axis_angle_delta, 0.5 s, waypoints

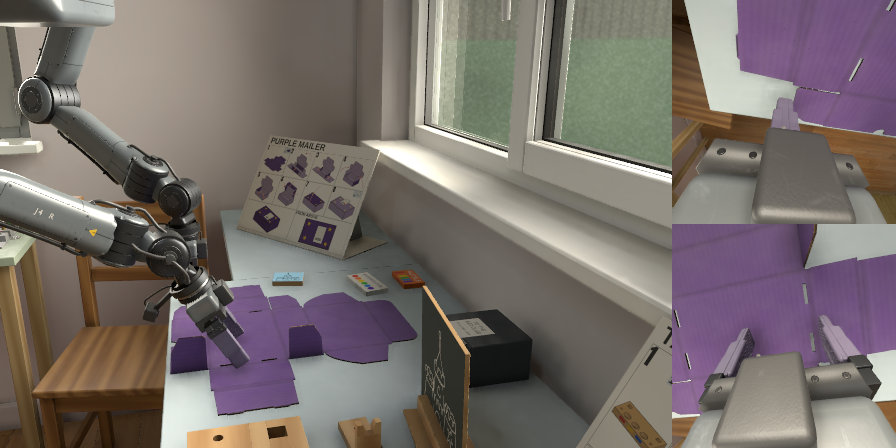R 298 -66 20, 49 11 -86, 21 -98 0, 93. L 166 156 25, 0 -1 -100, 21 -98 1, 0. Base. Camera 453 -1025 525, 2 96 -29, 100 -2 -1

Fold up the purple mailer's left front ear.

right position: -0.1 0.3 -0.6; rotation: -0.73 0.67 0.13 0.6; gripper: 9.4
left position: 0.3 -1.0 -1.3; rotation: 0.80 -0.04 0.61 0.2; gripper: 0.0
base: 0.0 0.0 0.0
